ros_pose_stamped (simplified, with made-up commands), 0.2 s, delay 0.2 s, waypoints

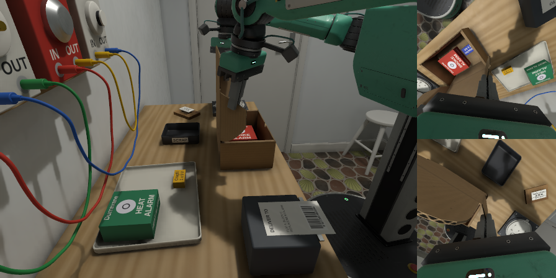R 650 -125 1047, 8 5 -100, 55 -84 0, 2. L 691 133 1049, 14 -16 -98, 78 62 1, 2. Base. Camera 838 644 1245, -14 -86 -48, -98 18 -3
right_pose: {position: {x: 0.6502, y: -0.1251, z: 1.0471}, orientation: {x: -0.957, y: -0.285, z: -0.047, w: 0.012}}
right_gripper: {position: 0.0019}
left_pose: {position: {x: 0.6915, y: 0.1329, z: 1.0488}, orientation: {x: 0.432, y: 0.896, z: -0.042, w: 0.097}}
left_gripper: {position: 0.0019}
base: {forward: 0.0000, left: 0.0000, turn_left: 0.000}

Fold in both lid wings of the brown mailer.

right_pose: {position: {x: 0.6410, y: -0.1035, z: 1.0465}, orientation: {x: -0.998, y: -0.022, z: -0.059, w: 0.002}}
right_gripper: {position: 0.0001}
left_pose: {position: {x: 0.6754, y: 0.1147, z: 1.0481}, orientation: {x: 0.180, y: 0.976, z: -0.018, w: 0.120}}
left_gripper: {position: 0.0002}
base: {forward: 0.0000, left: -0.0004, turn_left: 0.000}
